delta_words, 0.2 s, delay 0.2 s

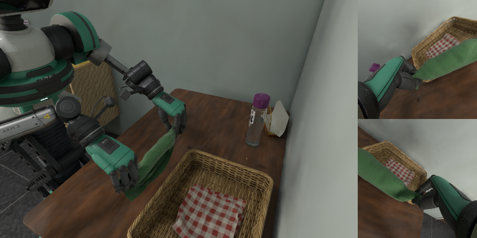R -130 425 362, 11 99 -5, 87 -12 -48, 0, tips 16 37 125, 21 51 126, 6 51 126, -13 47 122, -28 49 109. L -21 425 556, 11 99 -5, -87 12 47, 0, tips 15 -37 125, 22 -52 126, 2 -49 126, -13 -47 122, -28 -49 109. Base. Camera 589, -1 55 83, 100 2 0

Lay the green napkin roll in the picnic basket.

R right 64 down 7 near 51 tipnear 1 tipright 2t504540479i497477489m499488494r500501500l500501500 L right 63 down 8 near 51 tipnear 1 tipright 2t506460478i497523489m503513492r500500500l500500500 B500500500
